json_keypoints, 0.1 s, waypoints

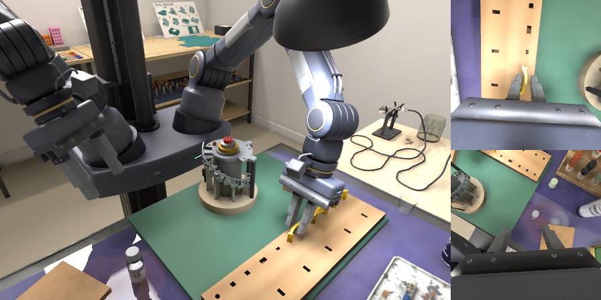R 363 -260 199, 35 25 -91, 57 -82 0, 61. L 556 34 54, 0 -26 -97, -100 -1 0, 18. Base. Camera 795 -361 488, -66 56 -51, 65 76 0
{"right": {"points": [321.3, -289.6, 307.4, 339.6, -226.7, 199.0, 386.1, -293.4, 198.6]}, "left": {"points": [556.1, 64.8, 169.6, 537.6, 33.5, 53.7, 575.2, 33.8, 53.7]}, "base": [0.0, 0.0, 0.000]}

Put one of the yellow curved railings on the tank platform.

{"right": {"points": [320.7, -289.2, 307.4, 339.6, -227.1, 198.6, 385.8, -294.0, 198.8]}, "left": {"points": [555.0, 64.1, 169.7, 544.4, 33.4, 53.6, 568.3, 33.9, 53.7]}, "base": [0.3, -0.3, 0.001]}
